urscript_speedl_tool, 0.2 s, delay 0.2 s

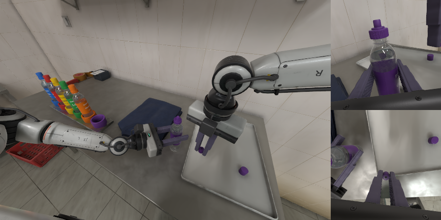R 124 344 202, 0 100 0, 77 0 -63, 16. L 74 392 312, 92 16 36, 36 0 -93, 51. Base. Head 14 40. Camera 504, 0 64 76, 100 0 0

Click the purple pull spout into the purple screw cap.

speedl(in_tool([0.028, -0.205, -0.176, 0.01, 0.02, 0.33]), a=5) # right
rq_move(242) # right
speedl(in_tool([0.000, 0.000, 0.000, 0.00, 0.00, 0.00]), a=5) # left
rq_move(161) # left
set_base([0.000, 0.000, 0.00])
set_head([0.00, 0.00])
